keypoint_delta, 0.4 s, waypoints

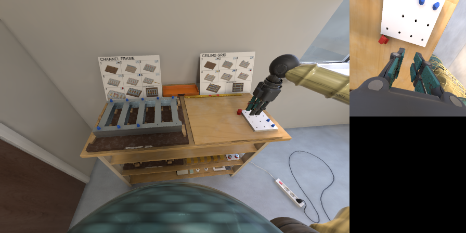R 421 422 458, -2 100 0, 9 0 -100, 25. Base. Head 0 46. Camera 553, 0 72 70, 100 0 0

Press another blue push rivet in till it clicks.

R614518513502501500502501500 B500500500
